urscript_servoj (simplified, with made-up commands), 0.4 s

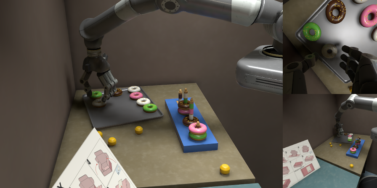R joints -36 70 -37 58 -119 -74 9, 738 232 65, -1 0 -100, -98 -21 1, 69, tips 0 -47 176, 30 45 178, 0 45 179, -30 45 178. Torso joints 809. Camera -207 1144 629, 56 -72 -40, -80 -60 -3
servoj([-0.6309, 1.2254, -0.6480, 1.0180, -2.0851, -1.2930, 0.1626])
rq_move(139)
set_thumb([0.000, -0.047, 0.176])
set_index([0.030, 0.045, 0.178])
set_middle([0.000, 0.045, 0.179])
set_ring([-0.030, 0.045, 0.178])
set_torso([0.809])

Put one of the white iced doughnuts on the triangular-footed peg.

servoj([-0.6241, 1.2557, -0.6441, 1.0021, -2.0805, -1.2734, 0.1539])
rq_move(140)
set_ring([-0.030, 0.046, 0.178])
